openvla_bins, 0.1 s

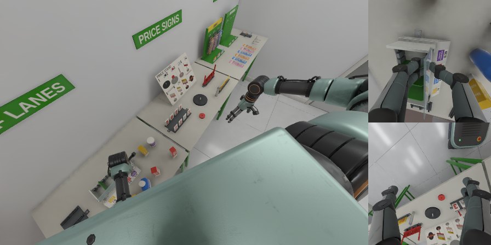R 333 -44 748, 0 52 86, -91 36 -22, 126, tips 0 -75 146, 12 74 147, -12 74 147. L -351 290 770, -20 48 85, 81 57 -13, 0, tips 0 6 143, 12 -8 148, -12 -9 147. Base. Camera 911, 0 -51 -86

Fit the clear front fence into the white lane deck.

128 128 128 128 128 128 255 128 128 128 128 128 128 128 128 128 126 131 127 129 127 128 0 128 128 128 128 128 128 128 128 128 128 128 128
